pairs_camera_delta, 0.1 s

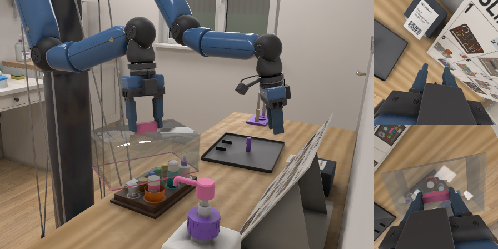R -103 0 901, 4 98 17, -86 12 -50, 60. L 254 6 1022, 18 93 31, 5 31 -95, 37. Base. Camera 517, 4 -95 -30

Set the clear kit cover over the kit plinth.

R: position x=+8 y=-17 z=+29 rotation rx=+0.3 ry=-8.6 rz=-2.7 grip=-10 | L: position x=+0 y=+0 z=+0 | base forward=+0 left=+0 turn_left=+0.0
